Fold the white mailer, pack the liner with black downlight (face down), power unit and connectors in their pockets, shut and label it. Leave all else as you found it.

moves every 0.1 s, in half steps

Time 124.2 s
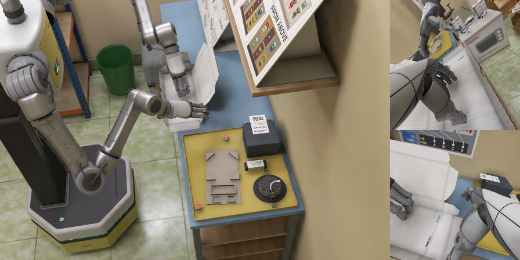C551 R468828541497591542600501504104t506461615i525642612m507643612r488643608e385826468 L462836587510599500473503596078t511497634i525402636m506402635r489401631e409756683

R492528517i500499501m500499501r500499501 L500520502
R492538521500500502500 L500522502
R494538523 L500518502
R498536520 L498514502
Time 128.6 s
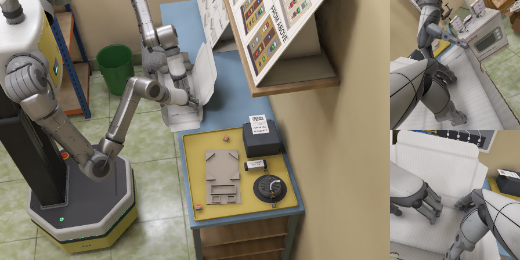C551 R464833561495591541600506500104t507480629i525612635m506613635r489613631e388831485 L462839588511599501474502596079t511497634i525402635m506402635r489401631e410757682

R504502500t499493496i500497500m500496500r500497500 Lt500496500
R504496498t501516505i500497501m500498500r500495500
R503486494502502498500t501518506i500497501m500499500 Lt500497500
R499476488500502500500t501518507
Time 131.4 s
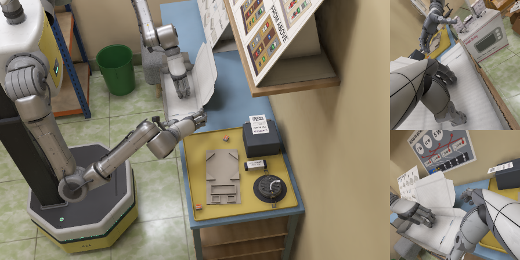C551 R466823533476550583596500528104t506465619i525638616m507638616r489639613e373829464 L462839588510599500474502596077t511497634i525403635m506404635r489401631e410757682

Rt500497496
Lt500497501i500500501m500499500
Rt500499499
R500500502 Li500499500
hold
Lt500495500i500500499
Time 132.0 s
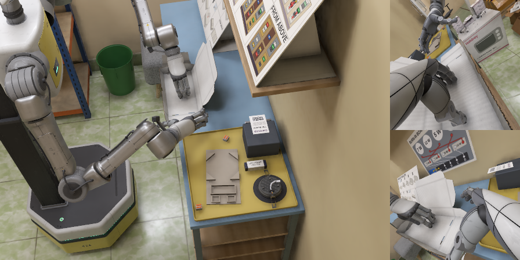C551 R466823534476550583596500528104t506461615i525640614m507641614r489641610e373829464 L462839588510599500474502596078t511497634i524404636m506402635r489401631e410757682

hold
Lt500496500
R500500502496502500500 Lt500497501i500500501
R501502508484506499500 Li500499501
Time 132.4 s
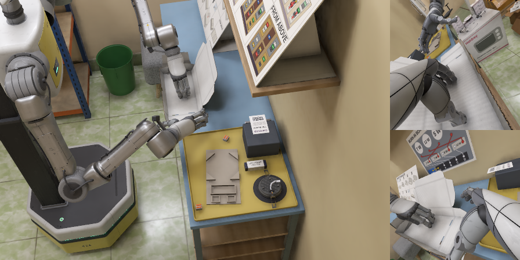C551 R466824534477552582596501527104t506461615i525640614m507641614r489641610e373829464 L462839588510599500474502596078t511497634i524404635m506402635r489401631e410757682

R501504516470510497500r500501500 Lt500498500
R502504522459514496500 Lt500497500
R502504526451518494500 Lt500494500i500501500m500501500
R505506528449520495500e535504531 Lt500495501i501500500
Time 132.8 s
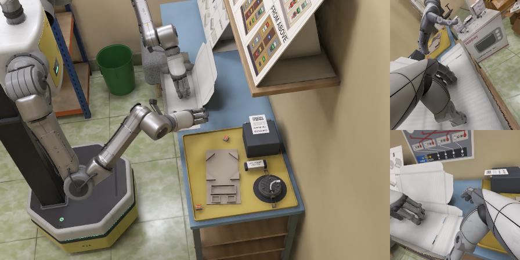C551 R467826537488575565599503515104t506461615i525640614m507641614r489642610e376829465 L462839588510599500474503596078t511497634i524403636m506403635r489401631e410757682

R505506528451518494500i500501499m500501499r500500499e540504536 Lt500496501m500499500
R504506524455516494500 Lt500497500m500499500
R502508522465512495500 Li500499500
R500516518480506498500i500500501m500499501r500500501
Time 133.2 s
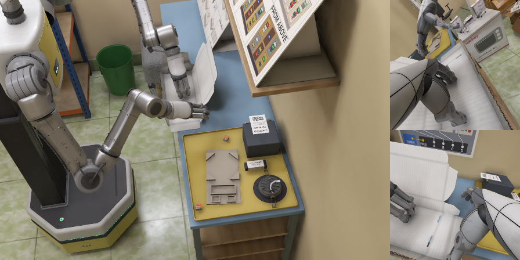C551 R468828541497589545600502504104t506461615i525641613m507642613r489642609e383829472 L462839588510599500474503596078t511497634i525403636m506402635r489401631e410757682

R499526516i500499502m500498502r500499502
R499536516t500502502i500499501m500499501
R498538520t500500499i500499501 Lt500498501
R498536520t500501500i500499501m500499500r500499500
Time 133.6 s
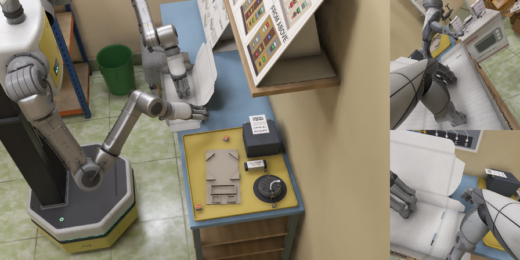C551 R468835545497591542600502504104t506462615i525640615m507641615r489641611e382831475 L462839588510599500474503596078t511497634i525403636m506402635r489401631e410757682

R497528514t499505503i500495504m500497502r500495504
Rt500502501i500497502m500498502r500497503
R498502502t501506504i500495504m500495505r500495505
R500500500500502498500t501508508i501500500r500495504 Lt500496500i501500500
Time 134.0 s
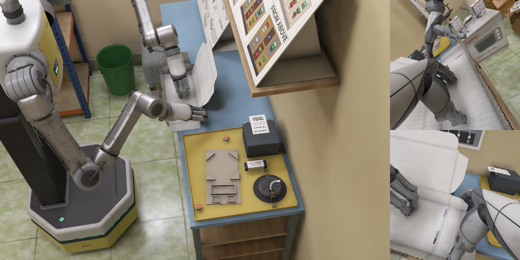C551 R468837546497591542600502504104t506462616i525636618m507636618r489636616e381832476 L462839588510599500474502596078t511497634i524403636m506402635r489401631e410757682

R500498500t501513511m500494506r500493506 Lt500495500m500501500
R498498500502502496500i500501499m500493506 Lt500495500
R498498500t500499500m500490508r500494505 Lt500496500
R498498498t499491492m500489508r500494504 Lt500497500m500499500
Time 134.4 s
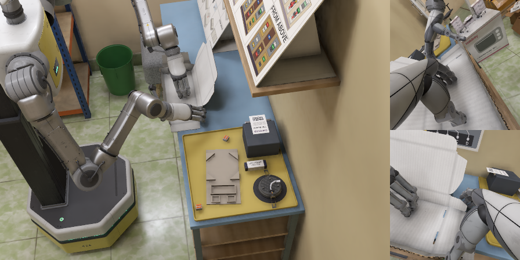C551 R468837545498591542600501503104t506467622i525637617m506627627r489628622e380832476 L462839588510599500474503596078t511497633i525403636m506403635r489401631e410757682

R500496498500504498500m500489508r500493505
R500494498t500500498i500499500m500494503r500498502 Li500499500
R500492496t500518511i500493503m500498498r500501500 Lt500498501
R500492496t499529516i500488506m500496498
